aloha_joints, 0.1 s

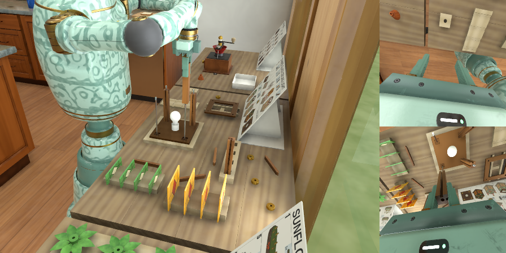R joints 104 34 -88 113 137 -114 128, 406 -111 1109, 0 1 -100, 18 98 1, 21. L joints 97 95 -93 133 123 -108 -121, 305 401 1041, 2 1 -100, -24 -97 -1, 64. Torso joints 374. Base. Camera 502 -1088 1468, -7 86 -51, 99 10 3
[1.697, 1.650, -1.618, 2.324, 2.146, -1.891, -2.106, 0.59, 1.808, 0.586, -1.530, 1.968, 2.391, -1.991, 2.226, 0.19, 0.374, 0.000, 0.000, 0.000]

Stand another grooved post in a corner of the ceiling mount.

[1.697, 1.649, -1.618, 2.324, 2.147, -1.891, -2.106, 0.59, 1.789, 0.585, -1.535, 1.970, 2.365, -1.982, 2.222, 0.00, 0.374, 0.000, 0.000, 0.000]
